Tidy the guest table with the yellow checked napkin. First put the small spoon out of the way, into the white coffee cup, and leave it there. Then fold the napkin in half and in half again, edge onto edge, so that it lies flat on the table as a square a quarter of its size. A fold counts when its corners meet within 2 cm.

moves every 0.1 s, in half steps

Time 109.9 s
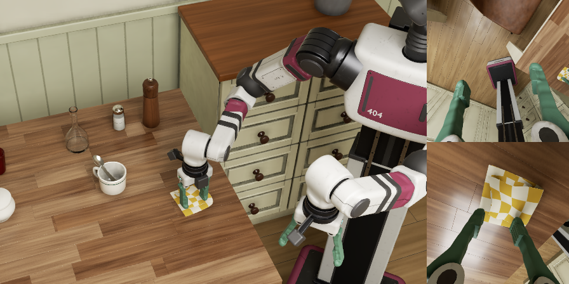C544 R503876574500600500585500552041e539807622 L561788468500600500408500540100e614750491

R500500500500502500467
R502500500
R502504500
R500510500
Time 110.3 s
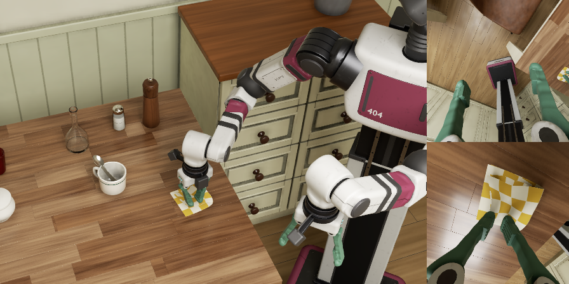C544 R503876574500600500586500552012e540808622 L561788468500600500408500540100e614750491

R500516500
R500520500
R500522500
R502520500
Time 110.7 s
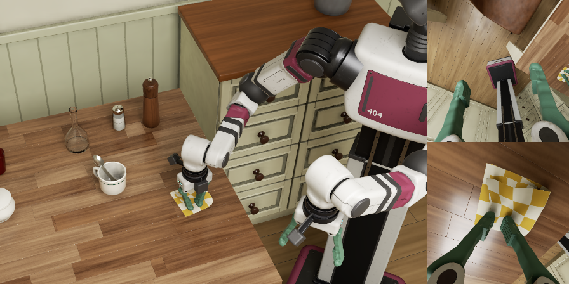C544 R503881574500600500586500552012e541810620 L561788468500600500408500540100e614750491

R502512500
R500510500500500500504
hold
R498510500
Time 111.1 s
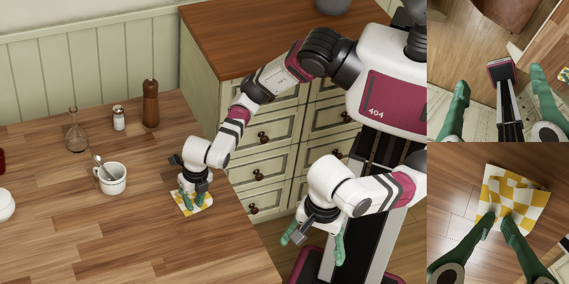C544 R503881574500600500585500552013e542810619 L562788468500600500408500540100e614750491

hold
R498510500500500500505
hold
R500510500
hold
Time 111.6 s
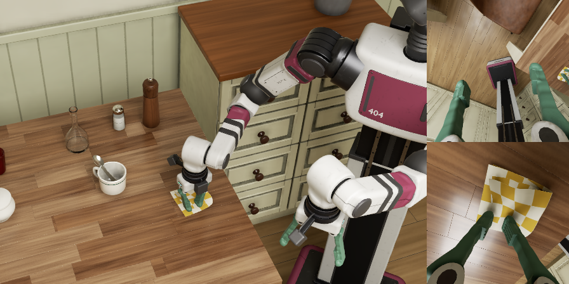C544 R502881574499600500585500552017e541810619 L562788468500600500408500540100e614750491

R500510500498500498505
R498510500
R498510500
R500510500500502500500
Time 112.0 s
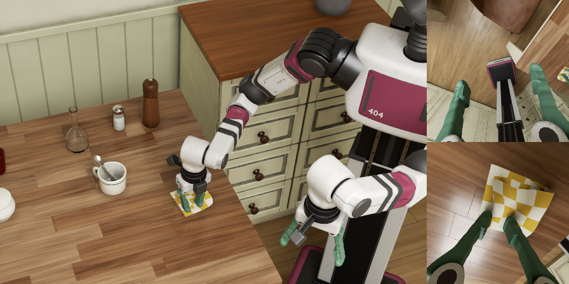C544 R502880573500600500585500553022e541810619 L562788468500600500408500540100e614750491

R500510500500502500504
hold
R500510500
hold
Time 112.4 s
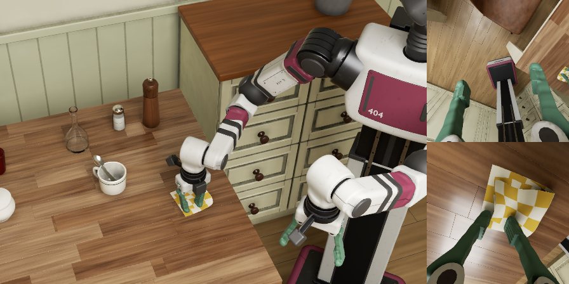C544 R501880573500600501585500552025e540810618 L562788468500600500408500540100e614750491

R500510500498500500504
hold
R500510500
hold
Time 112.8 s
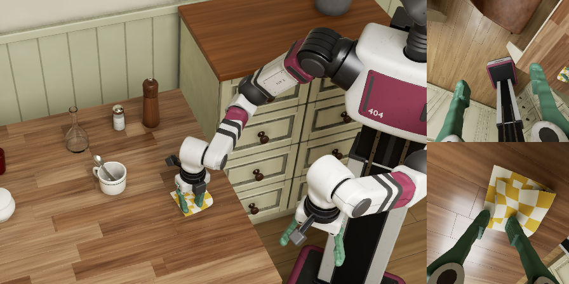C544 R501880573500600500585500553028e540810618 L562788468500600500408500540100e614750491

hold
hold
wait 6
R500500502
R502490502
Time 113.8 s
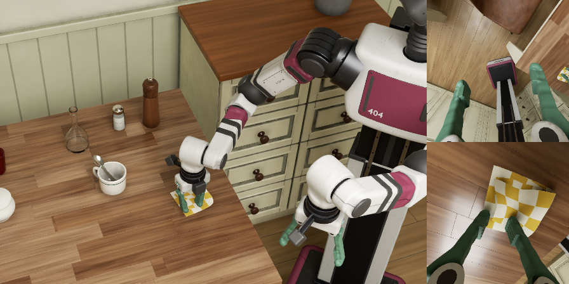C544 R501880573500600500585500552029e540810618 L561788468500600500408500540100e614750491

R500480500
R500474500500500500487
R500482502500490500500
R501492506500478500500
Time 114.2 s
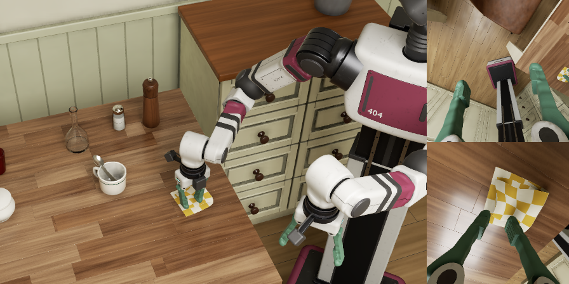C544 R501876573500600500582500557024e538808621 L561788468500600500408500540100e614750491

R501496510500458500500
R499498512500440500500
R499498514500428500500
R501496516500424498500
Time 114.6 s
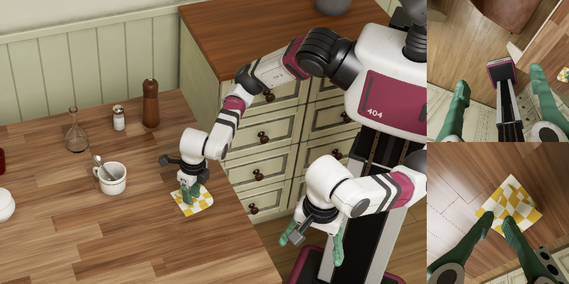C544 R501875576500600500547500588016e538806623 L561788468500600500408500540100e614750491

R501496514500436500500
R499498510500452500503
R500508504502474500500
R502516500500492500506
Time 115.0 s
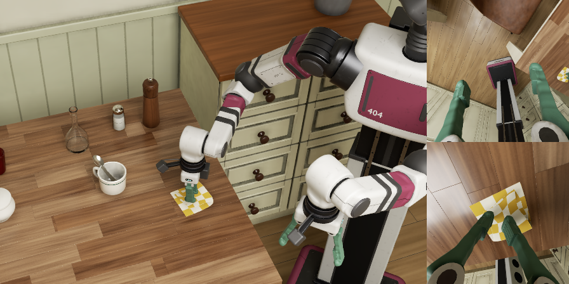C544 R501876578500600501518499598017e538805625 L561788468500600500408500540100e614750491

R500520496
R498522496
R500522498
R502518500
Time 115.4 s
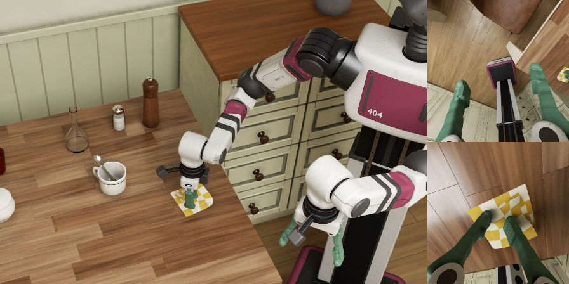C544 R501880577500600500518500598022e540808622 L561788468500600500408500540100e614750491

R502510500
R500508500500500500503
R500508498
R500508496500502498506
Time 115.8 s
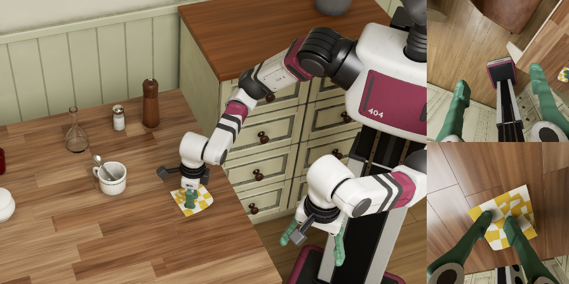C544 R501880577500600501518500598022e540808622 L562788468500600500408500540100e614750491

R498508496
R498508496500500500510
R499508494500500500500
R500508496500502498506
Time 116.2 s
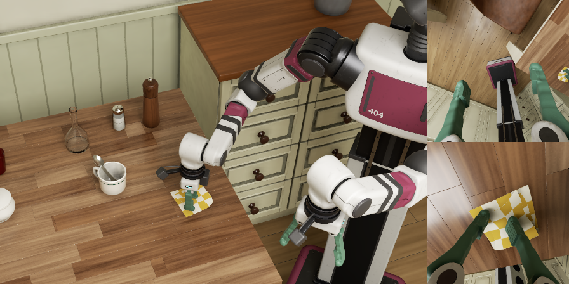C544 R501880576500600501518499598031e540809621 L562788468500600500408500540100e614750491

R500508498
R500508498500500500505
R500508498
R500508498
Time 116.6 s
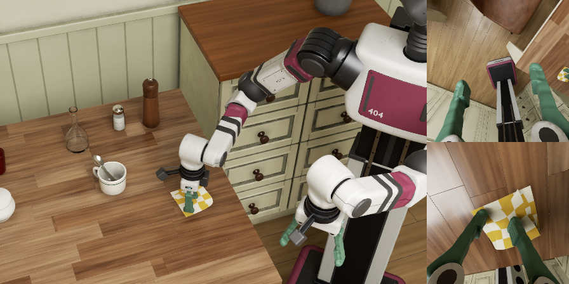C544 R500880575499600501518499598036e540809620 L562788468500600500408500540100e614750491

hold
hold
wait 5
R500500500
R500492500
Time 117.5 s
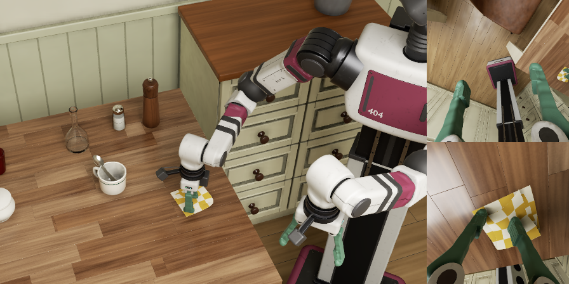C544 R500880575500600501518499598038e540809620 L561788468500600500408500540100e614750491

R500480500
R500470500500498500495
R500478502500490500500
R496492502498476500500
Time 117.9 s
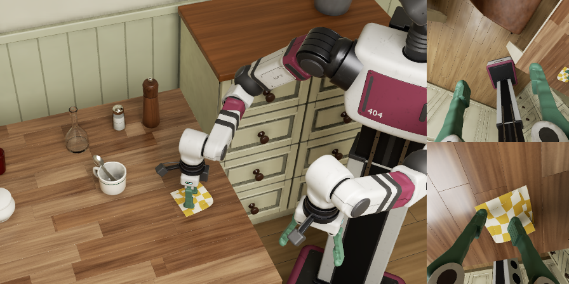C544 R500875576500600501512500599035e538806623 L561788468500600500408500540100e614750491

R490496501498454498500
R486496501500434500500
R486494501500426500500
R488494503500428500500
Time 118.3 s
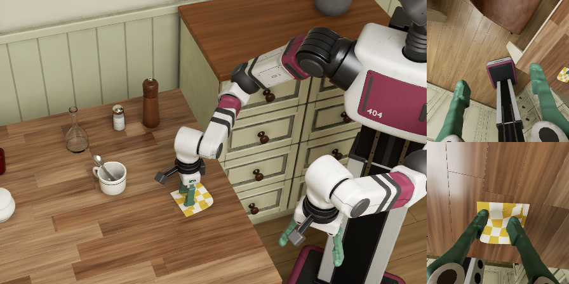C544 R497874576500600500463500593033e535804623 L561788468500600500408500540100e614750491

R490496503500446500500
R494498501500468500500
R498498500500484500500
hold
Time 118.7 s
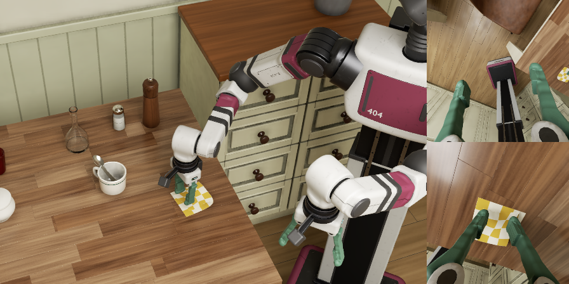C544 R496874576500600500443500582033e534803623 L561788468500600500408500540100e614750491

hold
R500510500500494500500
R500522502500490500503
R502524502500492500500
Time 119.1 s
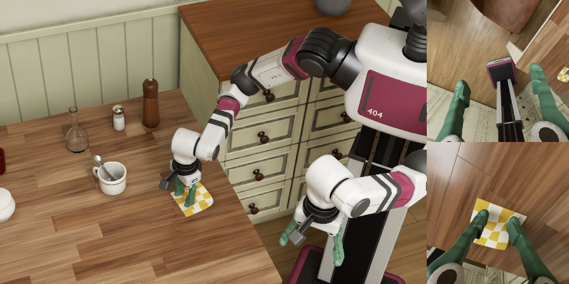C544 R496877576500600500440500580033e535805621 L561788468500600500408500540100e614750491

R502522500
R500520500
R500518500
R502512500
